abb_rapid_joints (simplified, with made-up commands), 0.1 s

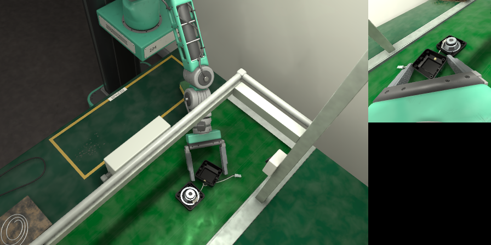R joints 14 30 40 78 15 -21 -164, 685 -247 774, 70 -43 -57, -53 -85 0, 104. Torso joints 474. Camera 884 -638 1767, -34 40 -85, 70 71 6
MoveAbsJ [14.4,29.8,40.4,78.0,15.2,-21.3,-164.1], v10, fine, tool0;
g_MoveTo 104.0;
Set_torso [474.4];

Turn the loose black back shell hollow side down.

g_MoveTo 101.0;
